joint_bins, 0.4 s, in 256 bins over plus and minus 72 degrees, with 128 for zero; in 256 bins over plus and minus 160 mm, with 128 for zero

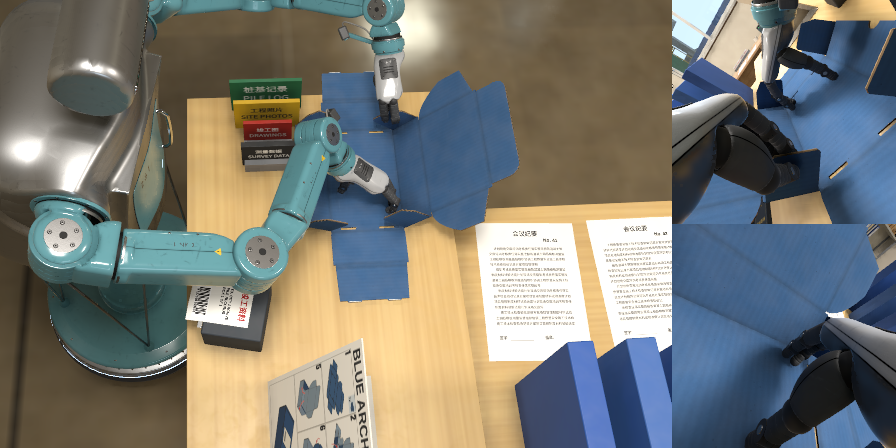R joints 85 -3 -92 76 36 -89 96, 560 62 16, 2 0 -100, 97 -24 2, 90, tips 13 -6 124, 21 99 125, 5 99 125. L joints 58 41 -33 80 91 -75 -63, 585 229 68, 19 -15 -97, -18 97 -18, 0, tips 12 -38 123, 21 -51 125, 4 -52 125. Torso joints 228. Base. Camera 479 -662 1453, 2 41 -91, 99 10 6

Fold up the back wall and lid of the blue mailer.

128 128 128 127 128 128 128 229 129 129 128 128 128 128 127 129 128 129 126 123 120 133 124 132 0 129 128 128 128 129 127 128 128 128 128 128 128 128
